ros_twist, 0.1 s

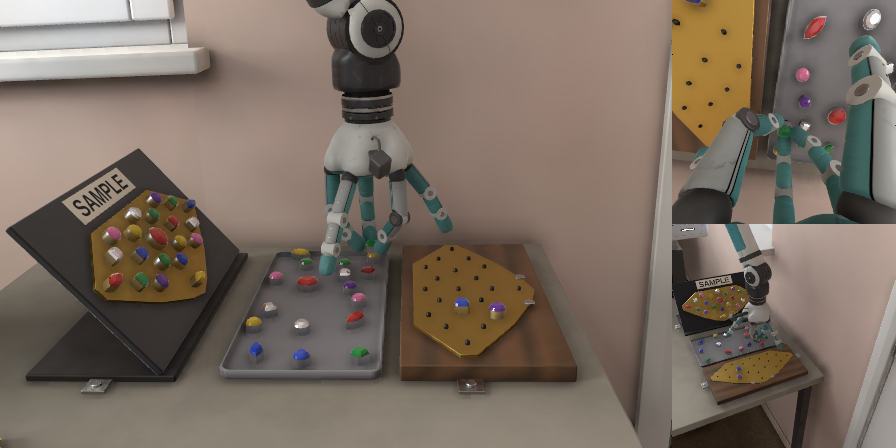R 575 237 805, 0 0 -100, -70 72 0, 13, tips 0 -15 146, 98 -32 141, 9 12 146, -9 12 146, -97 -32 141. Base. Camera 598 -587 1100, -8 95 -31, 100 6 -5

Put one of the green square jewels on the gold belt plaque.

twist: {linear: {x: 0.210, y: 0.098, z: -0.006}, angular: {x: 0.02, y: 0.01, z: -0.05}}
gripper: {position: 0.000}
thumb: {thumb_x: 0.000, thumb_y: 0.000, thumb_z: 0.000}
index: {index_x: -0.009, index_y: 0.004, index_z: 0.004}
middle: {middle_x: 0.000, middle_y: 0.000, middle_z: 0.000}
ring: {ring_x: 0.000, ring_y: 0.000, ring_z: 0.000}
little: {little_x: 0.000, little_y: 0.000, little_z: 0.000}
cmd_vel: {linear: {x: 0.000, y: 0.000}, angular: {z: 0.00}}
